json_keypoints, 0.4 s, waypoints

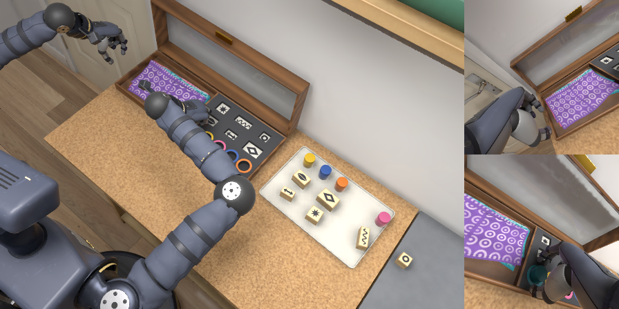R 581 -10 53, 0 0 -100, 96 -27 0, 47, tips 15 16 125, 24 78 126, 6 78 125, -10 41 60, -22 40 55. L 589 273 168, -1 -9 -100, -100 9 0, 19, tips 15 -23 124, 15 -70 126, 6 -43 74, -10 -41 66, -21 -39 60. Base. Camera 55 -492 1081, 43 27 -86, 57 -82 2
{"right": {"points": [581.1, -9.7, 172.8, 548.9, -1.0, 52.8, 613.5, -18.8, 52.9], "thumb": [14.6, 15.7, 124.5], "index": [24.0, 77.9, 125.7], "middle": [6.3, 77.6, 125.0], "ring": [-10.2, 41.3, 60.5], "little": [-21.7, 39.6, 55.3]}, "left": {"points": [589.3, 283.9, 287.2, 569.3, 275.2, 167.6, 608.0, 271.8, 167.7], "thumb": [14.7, -22.9, 124.4], "index": [15.0, -70.3, 125.6], "middle": [6.2, -43.2, 74.2], "ring": [-10.2, -40.6, 66.0], "little": [-21.1, -39.4, 59.5]}, "base": [0.0, 0.0, 0.000]}

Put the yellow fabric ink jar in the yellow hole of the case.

{"right": {"points": [581.2, -9.7, 175.4, 549.0, -1.0, 55.3, 613.7, -18.8, 55.4], "thumb": [14.7, 15.9, 124.5], "index": [23.9, 78.4, 125.6], "middle": [6.3, 78.1, 124.9], "ring": [-10.2, 40.3, 65.3], "little": [-21.6, 39.5, 57.9]}, "left": {"points": [589.3, 283.9, 287.1, 569.5, 275.2, 167.5, 607.7, 271.8, 167.6], "thumb": [14.6, -23.6, 124.5], "index": [14.8, -70.1, 125.6], "middle": [6.1, -43.3, 74.0], "ring": [-10.3, -40.6, 66.2], "little": [-21.4, -39.1, 59.3]}, "base": [0.1, 0.0, 0.000]}
